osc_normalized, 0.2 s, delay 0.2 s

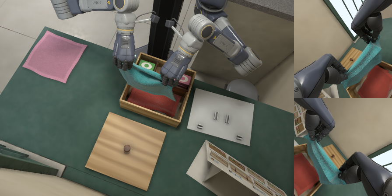R 484 -23 321, 11 0 -99, 94 32 10, 1, tips 14 35 126, 20 51 126, 4 50 127, -13 47 122, -27 49 109. L 486 133 321, 10 0 -100, -93 36 -9, 0, tips 14 -37 126, 20 -52 126, 4 -53 126, -13 -47 122, -27 -49 110. Base. Camera 896 139 1130, -36 -6 -93, -32 94 7

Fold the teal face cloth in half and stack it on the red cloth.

[0.050, -0.148, 0.003, 0.000, 0.000, 0.000, 1.00, 0.000, 0.000, 0.000, 0.000, 0.000, 0.000, 0.000, 0.000, 0.000, 0.000, 0.000, 0.000, 0.000, 0.000, 0.000, 0.053, -0.151, 0.002, 0.001, 0.000, -0.006, 1.00, 0.000, 0.000, 0.000, 0.000, 0.000, 0.000, 0.000, 0.000, 0.000, 0.000, 0.000, 0.000, 0.000, 0.000, 0.000, 0.000, 0.000, 0.000]
